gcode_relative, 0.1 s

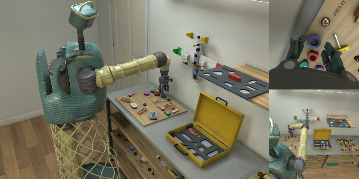R 743 289 81, 1 0 -100, -84 -55 -1, 62. Base. Camera 80 -1703 1188, 17 87 -46, 98 -20 -2

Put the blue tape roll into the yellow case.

G91 G1 X0.0 Y-0.1 Z-9.7 A0.0 B0.0 C0.0 S67.6
